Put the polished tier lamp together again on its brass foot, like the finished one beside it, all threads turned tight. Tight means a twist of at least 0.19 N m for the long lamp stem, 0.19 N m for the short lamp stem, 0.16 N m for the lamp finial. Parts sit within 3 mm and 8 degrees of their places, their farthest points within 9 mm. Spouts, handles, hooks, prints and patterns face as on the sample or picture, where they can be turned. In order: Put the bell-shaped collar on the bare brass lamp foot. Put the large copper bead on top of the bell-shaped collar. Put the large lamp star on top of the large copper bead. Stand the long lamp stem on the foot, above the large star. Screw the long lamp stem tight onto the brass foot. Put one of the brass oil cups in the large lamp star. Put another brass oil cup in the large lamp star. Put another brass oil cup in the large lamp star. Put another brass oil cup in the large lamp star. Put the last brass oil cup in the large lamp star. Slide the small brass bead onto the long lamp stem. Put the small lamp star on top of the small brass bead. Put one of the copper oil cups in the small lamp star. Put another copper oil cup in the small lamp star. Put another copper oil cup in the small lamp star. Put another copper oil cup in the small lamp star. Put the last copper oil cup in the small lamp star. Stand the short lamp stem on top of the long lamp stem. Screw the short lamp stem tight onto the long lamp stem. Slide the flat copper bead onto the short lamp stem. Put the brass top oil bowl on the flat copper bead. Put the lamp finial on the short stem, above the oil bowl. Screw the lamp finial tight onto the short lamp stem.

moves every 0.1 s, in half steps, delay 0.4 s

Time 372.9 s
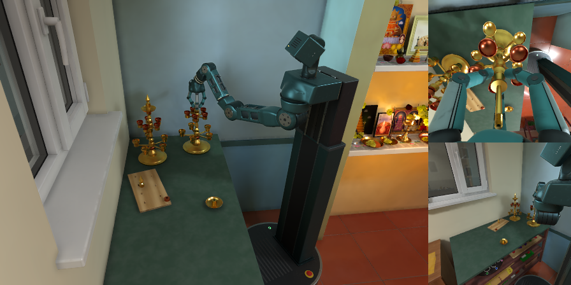C532 R479690653500600500591500459025t500478653i517510652m483510653e530674610

R500500500498422501500t500506500m505497500
R500498500501436502500t500504500i496498500m504498500
R502498499501464502500t500502499i497498498m503498498
R500500500500498500500t500505497i493496496m507496495
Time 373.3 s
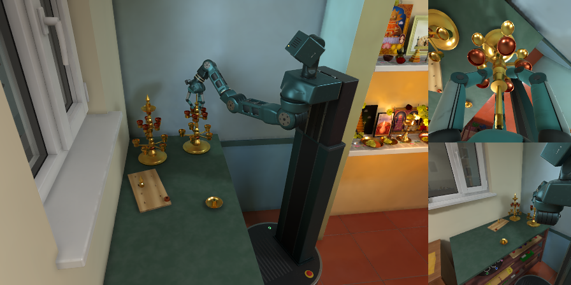C532 R479690653501600500595499530026t500478652i518511652m482510653e533666615

R500500500500540500500t500508496i489494494m511494494
R500500500500570500500t500505498i494496497m507496497
R502498499500590500500
R500498500500600500500t500505497m507496496
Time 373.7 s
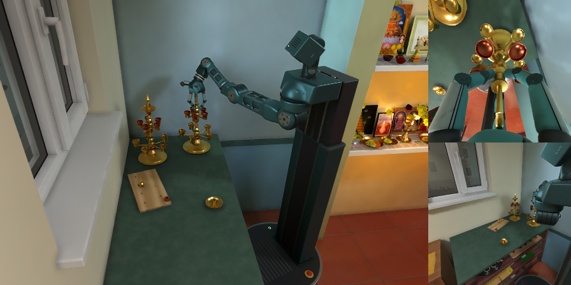C532 R479690653500600500579500562021t500481653i516509652m485509653e533654617

R500500500500606500500t500503498i497498498m504498498
R500500500500606500500t500501500i500500499m500500499
R500498500502578499500t500499500i501501500m499500500
Rt500498500i501501500m499501500
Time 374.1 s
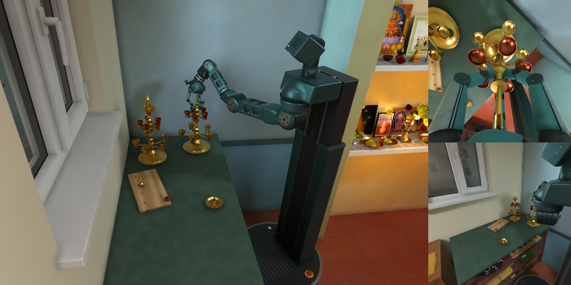C532 R479690653500600500599500514019t500481652i515509652m485509652e533666615

R500500500500478500500t500497500i502501500m498501500
R500500500500428500500t500497500i503502500m498501500
R503500501500400500500m498501500
R502500499500394500500t500500501i501501501m500500501
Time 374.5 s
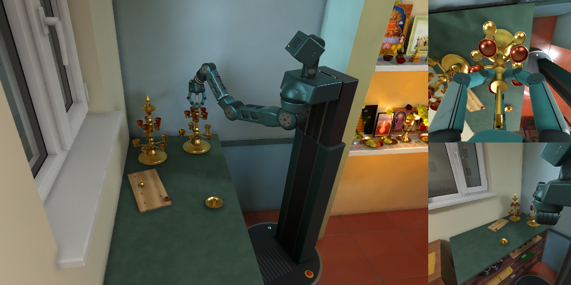C532 R479690653500600500588500453022t500480652i516509652m483510652e530674610

R499500498498402501500t500504500i497498501m504498500
R498498501498416501500i497498501
R500498500500426500500t500505500i496498500m505497500
R500500500501448502500t500501500m501500500
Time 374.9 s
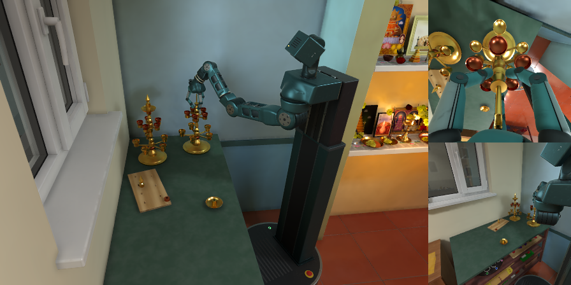C532 R479690654501600500600499503028t500477652i519511652m482511652e532671613

R500500500501480502500t500503499i495497498m505497498
R501500502500520500500t500505497i492495495m508495495
R500500500499558498500t500506497i492496496
R500500500500580500500t500507497i492495496m509495496
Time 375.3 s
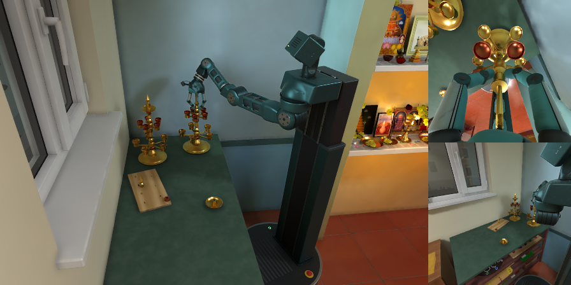C532 R479690653501600500581499558021t500481653i517510653m484509653e533657616

R500498500500594500500m509495496
R500498500500604500500t500505498i494496497m507496497
R500500500500608500500t500501499i498499499m502499499
R500498500503596501500t500499500i501500500m499500500
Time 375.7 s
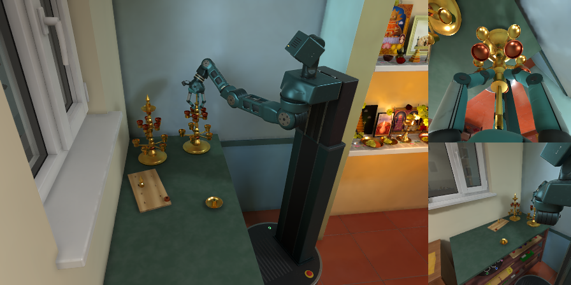C532 R479690653501600500592499539019t500481652i515509652m485509652e533660616

R500498500502556499500t500498500i501501500m499501500
R500500500t500498500i502501500m499501500
R500500500500500500500t500497500i502501500m498501500
Ri503502500m498501499
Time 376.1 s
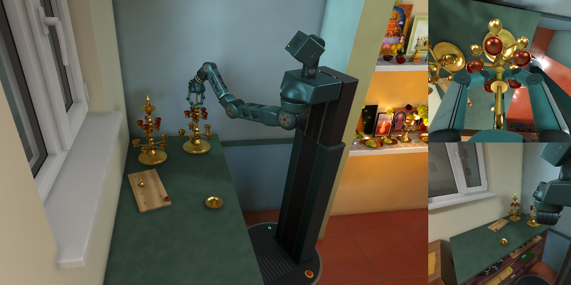C532 R479690653500600499595500467020t500481652i515509652m484509653e532673612

Rm498501499
Ri502501500m497501500
Rt500499500i502501500
hold
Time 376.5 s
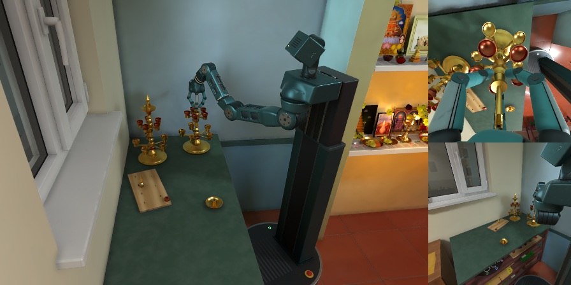C532 R479690653500600500588500453025t500478652i518510652m482510653e530675610

R502500499499472498500
R502500499499430498500
R501500502500402500500
R501500502499396503500m501500500
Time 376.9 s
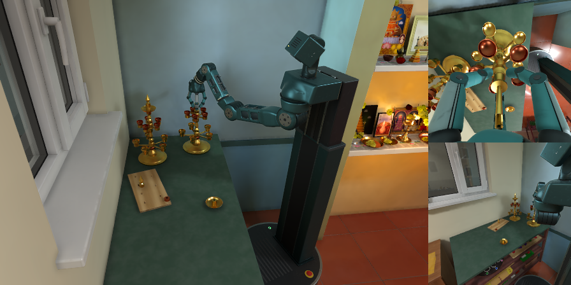C532 R479690653500600500589500454030t500477652i520512652m480512653e530675610

R500498500499404503500t500504500i496498500m505497500
R500498500501416502500
R498498501500426500500t500504500i496498500m505497500
R500500500500448500500t500504500i496498500m504498500
